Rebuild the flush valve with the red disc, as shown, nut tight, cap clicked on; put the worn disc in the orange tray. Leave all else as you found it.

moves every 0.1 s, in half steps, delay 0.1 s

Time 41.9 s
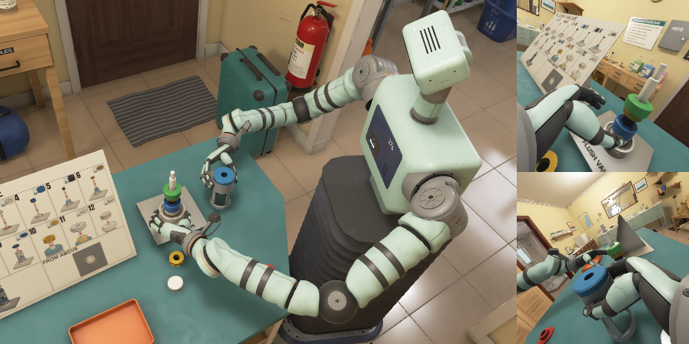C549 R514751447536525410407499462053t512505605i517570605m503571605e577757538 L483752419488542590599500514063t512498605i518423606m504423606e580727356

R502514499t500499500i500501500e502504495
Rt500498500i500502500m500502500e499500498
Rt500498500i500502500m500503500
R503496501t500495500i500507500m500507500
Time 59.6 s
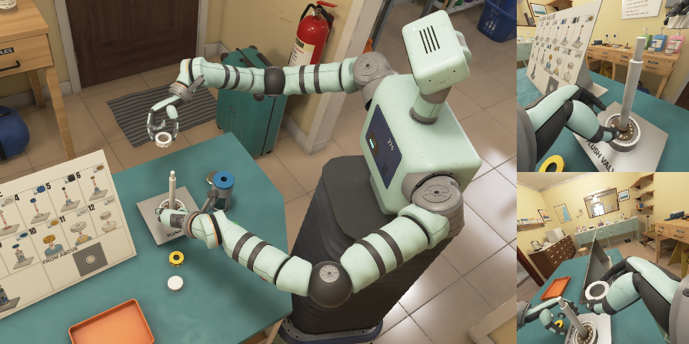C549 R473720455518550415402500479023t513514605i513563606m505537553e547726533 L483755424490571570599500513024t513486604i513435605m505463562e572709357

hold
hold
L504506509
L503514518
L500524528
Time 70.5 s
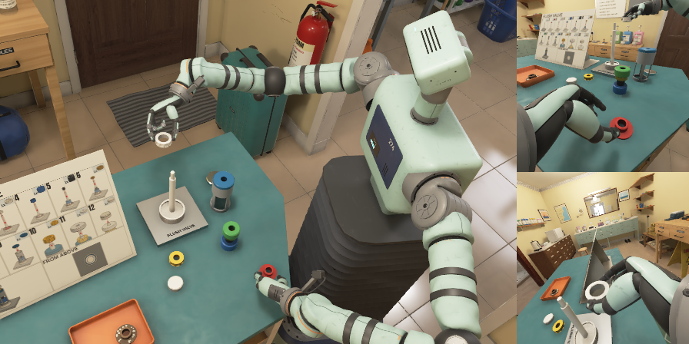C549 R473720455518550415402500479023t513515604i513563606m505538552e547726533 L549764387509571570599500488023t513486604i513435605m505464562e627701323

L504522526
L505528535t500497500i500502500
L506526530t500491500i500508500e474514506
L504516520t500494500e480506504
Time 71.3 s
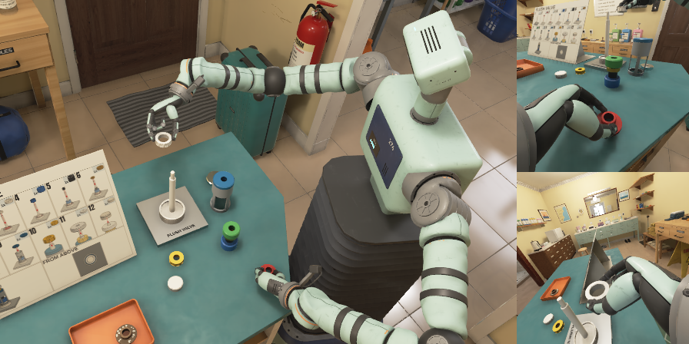C549 R473720455518550415402500479023t513515604i513563606m505538552e547726533 L550771394509570570599500488014t513479604i513442605m505464562e621705324

Lt500496500i500502500
Lt500497499i500503499
Lt500493498i501507498m500500498
Lt500493498i501508498m500500497
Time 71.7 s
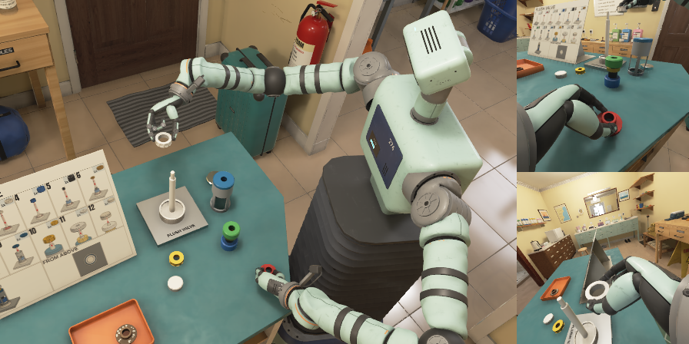C549 R473720455519550415402500479023t513515604i513563606m505538552e547726533 L550771394509571570599500488012t513478604i513443605m505464562e621705324

L501486502t500492498i501508498
L499470503m500500497
L486454501500506500500m500500497
L468440502500512500500
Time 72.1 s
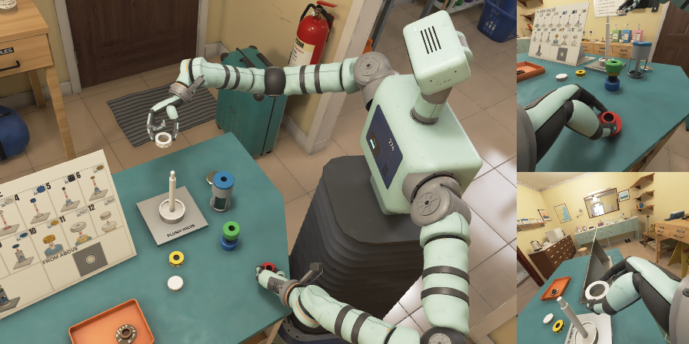C549 R473720455518550415402500479023t513515604i513563606m505538552e547726533 L548766394510571570599500486011t513477604i513444605m506463558e621701324

L450432505500514500500
L436426508500516500500m500500497
L432424512501516502500
L431426517501510502500
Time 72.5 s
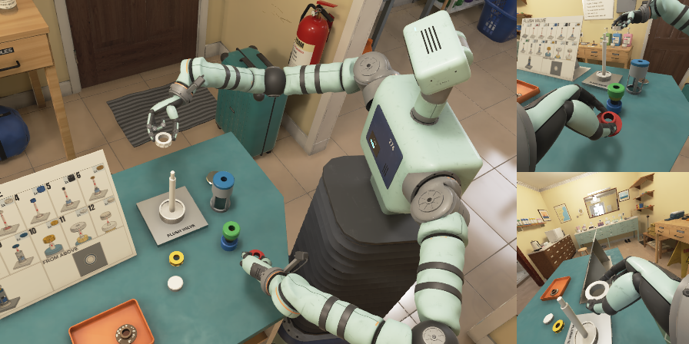C549 R473720455518550415402500479023t513515604i513563606m505538552e547726533 L535751395518570569597500474011t513477604i513444605m506463555e612700326

L429428522e435480521
L430430524498498501500m500499499e435478526
L429432528498490501500e443476525
L431436532501484502500e443470529
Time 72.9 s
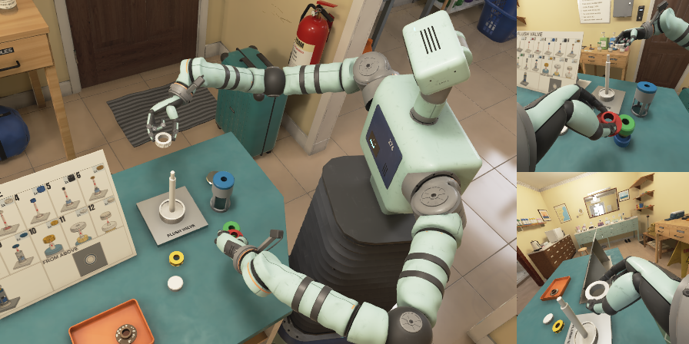C549 R473720455518550415402500479023t513515604i513563606m505538552e547726533 L519736400518571568597500475011t513477604i513444605m506463553e599695331

L431442538501478502500
L431442543500474500500
L431450549500474500500
L432454555499472503500
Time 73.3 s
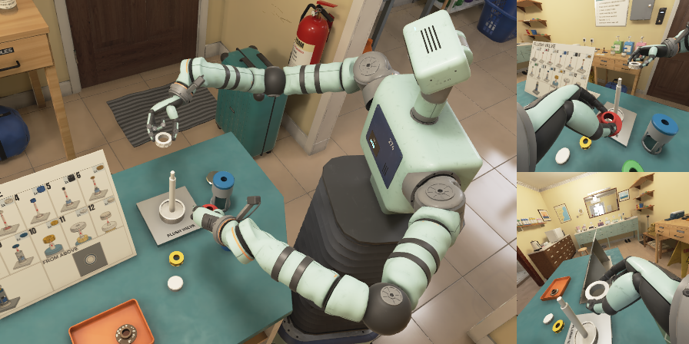C549 R473720455518550415402500479023t513515604i513563606m505538552e547726533 L502724410506570571600499492012t513477604i513444605m506462553e586686339

L434460561499472503500
L436466566499476503500
L442476570499480503500
L449490567501484502500e448476575
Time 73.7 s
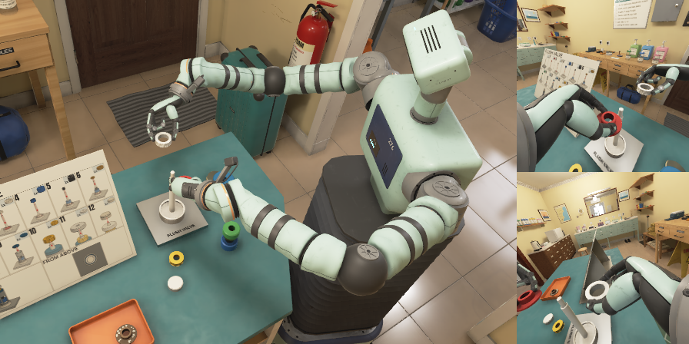C549 R473720456518550415402500479023t513515604i513563606m505538552e547726533 L487717424494571570600500509012t513477604i513444605m506462553e574675353

L466502550e461490559
L484512530e477502535
L496508512e488504518
L503502501498498501500e494506507
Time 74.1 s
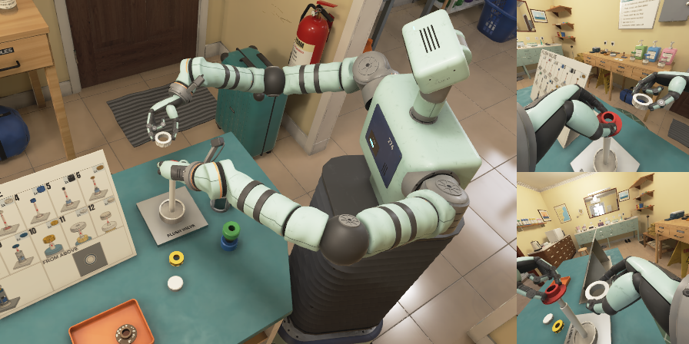C549 R473720456519550415402500479023t513515604i513563606m505538552e547726533 L482719432491570570599500513012t513477604i513444605m506462553e569674362

hold
hold
hold
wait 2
L504500500
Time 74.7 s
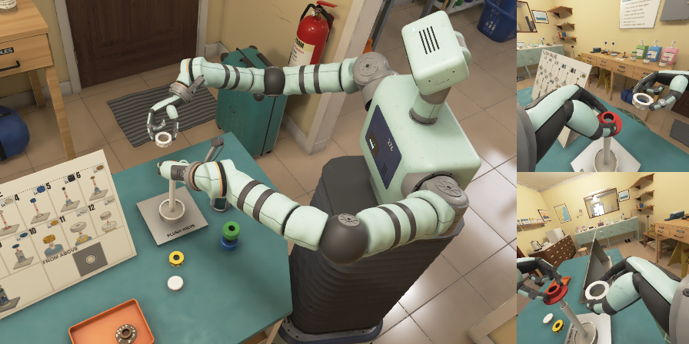C549 R473720456519550415402500479023t513515604i513563606m505538552e547726533 L482719432490571570599500514012t513477604i513444605m506462553e569674362

hold
hold
hold
L504508500
L504520499
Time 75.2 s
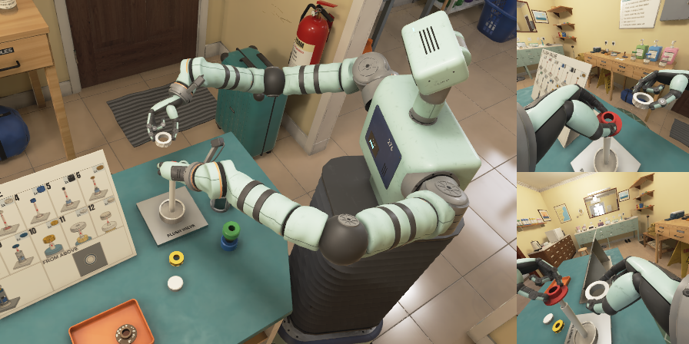C549 R473720456519550415402500479023t513515604i513563606m505538552e547726533 L482719432490571570599500514012t513477604i513444605m506462553e569674361

L504528499
L504532500
L504528500
R504496499 L504520500
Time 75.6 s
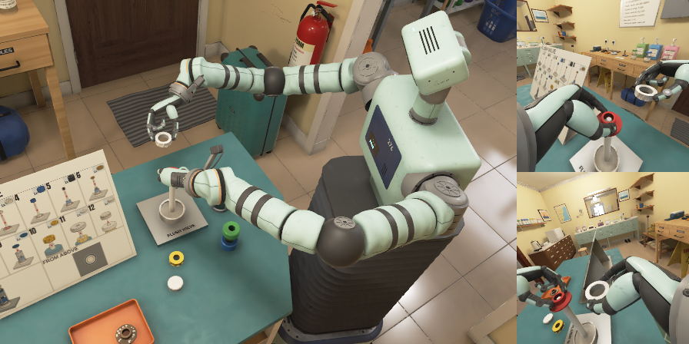C549 R473720456519550415402500479023t513515604i513563606m505538552e547726533 L482726431490571570599500514012t513477604i513444605m506462553e568678362

R508492488 L504520500
R514486471 L504526500
R524480445 L504544500
R532480425 L504566500e489538511
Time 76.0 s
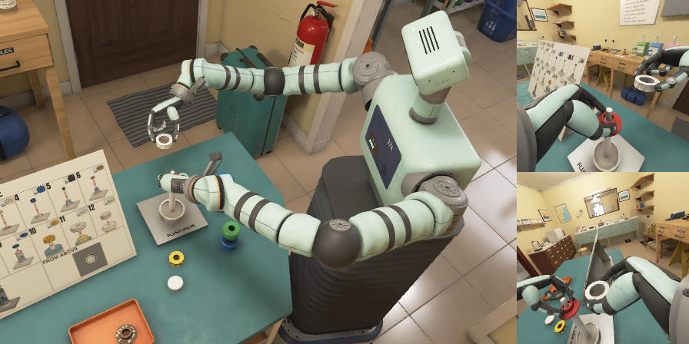C549 R474718451519550415402500479023t513515604i513563606m505538552e546726531 L482733431490571570599500514012t513477604i513444605m506462553e567681362

R535488419 L504586499e488554513
R532498429 L504596499
R523510454 L504590500
R511518478 L503574501t501494499i501505499
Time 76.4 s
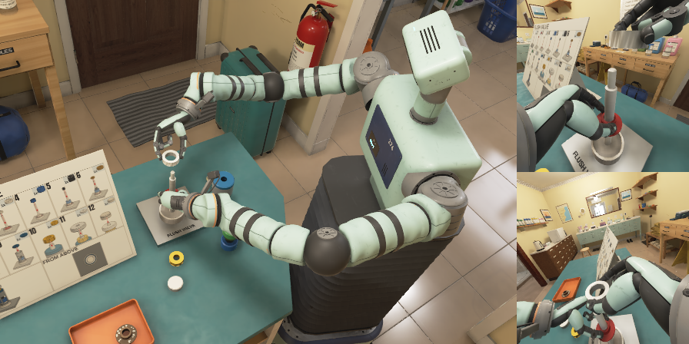C549 R481717435519550415402500479023t513515604i513563606m505538552e545726524 L482753431491571570599500513012t513477604i513444605m506462553e565695364

R504512494 L503550501t500498500i500502500
L503528503t500501500i500499500
L505510502t500501500
Lt500502500i500498500
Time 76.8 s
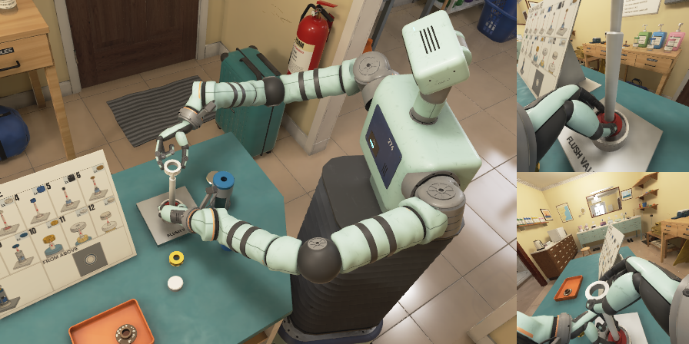C549 R481720433518550415402500479023t513515604i513563606m505538552e546728523 L482763432491571570599500513014t513479604i513443605m506462553e565702366

L504498500t500502500i500497500
L504496499t500506500i500494500m500500501
L505486491m500501505
L507474480t500502500i500498500m500501506
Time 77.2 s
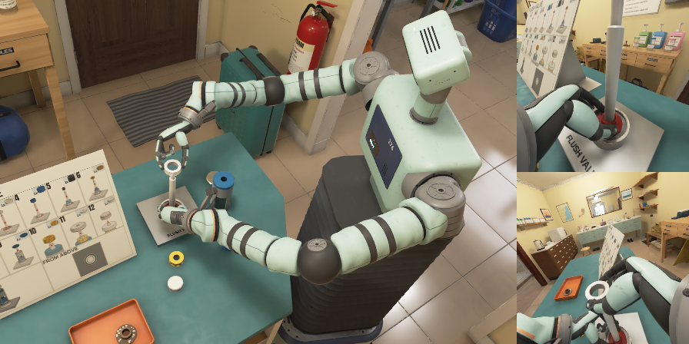C549 R481720433519550415402500479023t513515604i513563606m505538552e546728523 L482763431490571570599500514019t513482604i513438605m506462554e565701365

L512460465500502500500t500506500i500495500m500501506e498428494
L515450457500504500500t500511500i500490500m500500505e490386519
L516454455500510500500t500514500i500486500e483372554
L519458456500518500500e488404552
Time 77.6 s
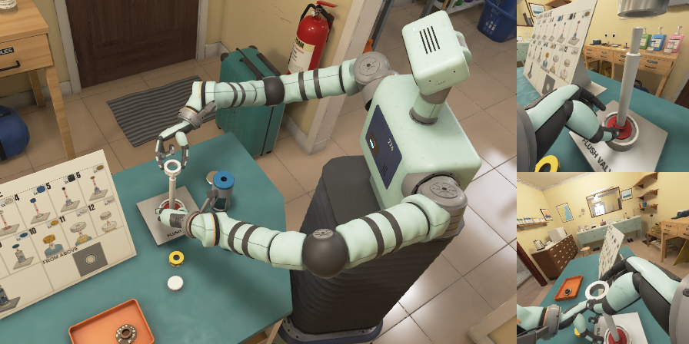C549 R481720433519550415402500479023t513515604i513563606m505538552e546728523 L483755423491570571599501511030t513490605i513431605m506464561e564681368

L521462455499522498500e503444523
L539474446499524498500e515472483
L558486436501526497500e527494448
L574504436510520498500e542518421
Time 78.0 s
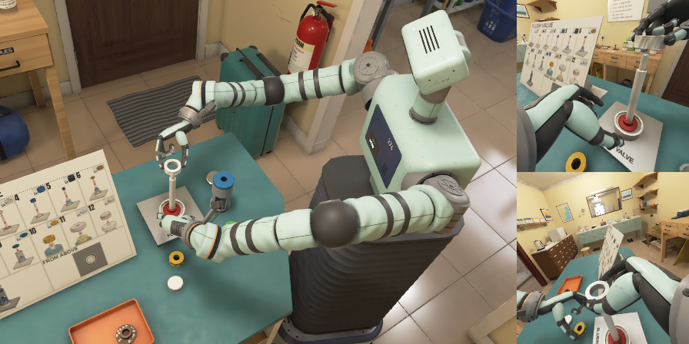C549 R481720434519550415402500479023t513515604i513563606m505538552e546728523 L490748412503570571600501495042t513498604i513423605m506463562e568673363

L585524443520508496500e552542408
L589538454528498495500e562562407
L589546465531490496500
L584552479532490498500
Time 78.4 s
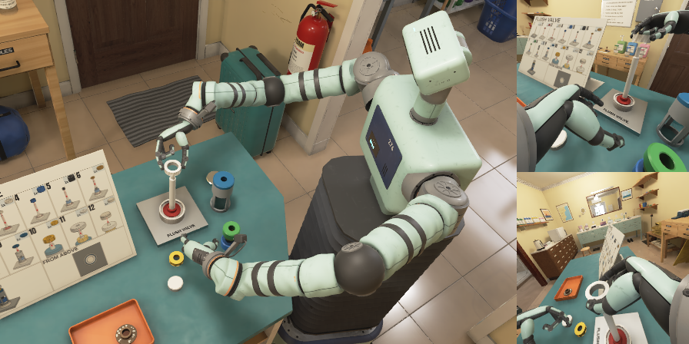C549 R482720433519550415402500479023t513515604i513563606m505538552e546728523 L508754400507558581600500492043t513498604i513423605m506463562e582684343

L575554494530496499500
L552544507519500499500
L528528517510500498500
L512512515
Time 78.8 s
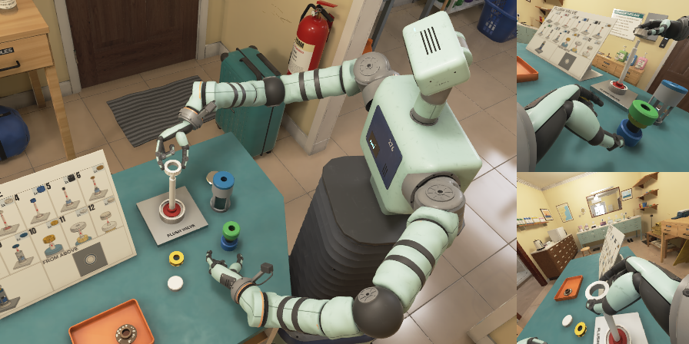C549 R482720433518550415402500479023t513515604i513563606m505538552e546728523 L521764400504543590600500495043t513498604i513423605m506463562e589696337

hold
hold
hold
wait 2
L501496502
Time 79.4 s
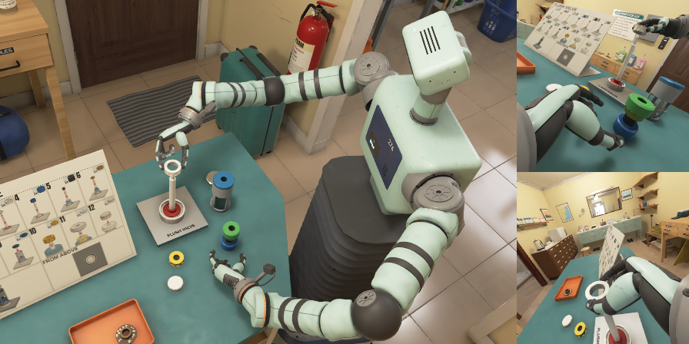C549 R481720433519550415402500479023t513515604i513563606m505538552e546728523 L522766401504542591600500495043t513498604i513423605m506463562e589697337

L499494503
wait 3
Lm500500501
Lt500503500i501496500m499499510
Lt500507500i503492500m498491527
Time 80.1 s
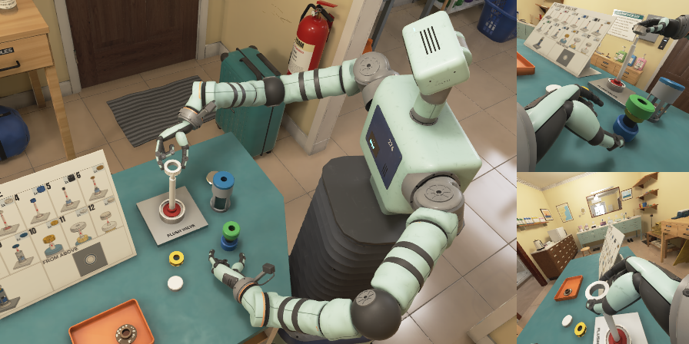C549 R481720433519550415402500479023t513515604i513563606m505538552e546728523 L521765401504542591600500495043t513499604i513422605m505464564e588696337

Lt500510499i505490499m498467539
Lt500509499i504492499m499450533
Lt500506499m500460518
Lm500473504
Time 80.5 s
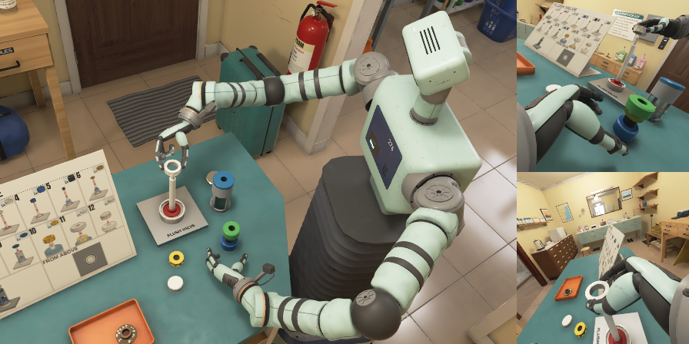C549 R481720433519550415402500479023t513515604i513563606m505538552e546728523 L521765401504542591600500495080t513510604i517411604m503422606e588696337

Lm500489500
hold
R503502503t500513498i501487497m500500501 L504500509t500495501i500508501m500507499
R503514503t500516497i502483496 L506506519t500490501m500511499
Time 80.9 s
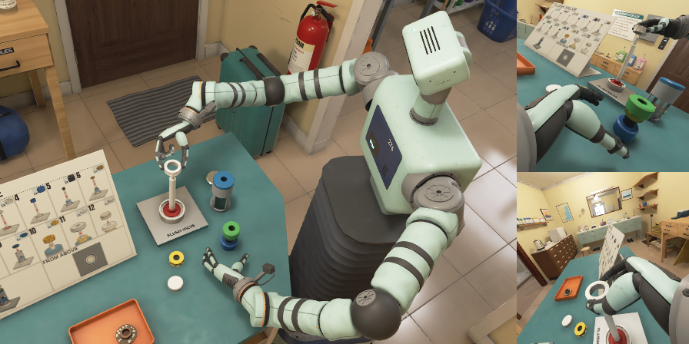C549 R482720433519550415402500479023t513515604i513563606m505538553e546728523 L521766401504542591600500495081t513510604i517412605m503412606e588697337

R503530501t500517497 L505512535t500492501i500507501m500510500
R501546502t501518497i502483496 L506518547t500494500i500505500
R501566504m500500499 L507520549t500492500i500509500m500507500
R503586503 L507516538t500488500i500511500m500512500
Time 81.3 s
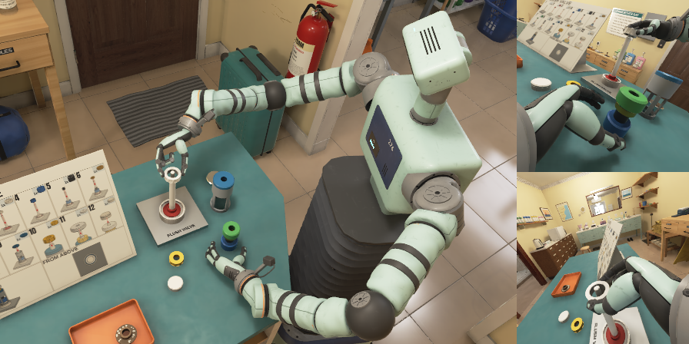C549 R481731433519550415402500478023t512515605i513562605m505538553e549733523 L522770410505542591600500495064t513500604i517422605m503423605e587703339

R503596501 L506508526t500488500i500512500m500512500
R503598501 Lt500488500i500511500m500510500
R503586501 Lt500496500i500505500m500505500
R503564501 Lt500497500i500504500m500503500
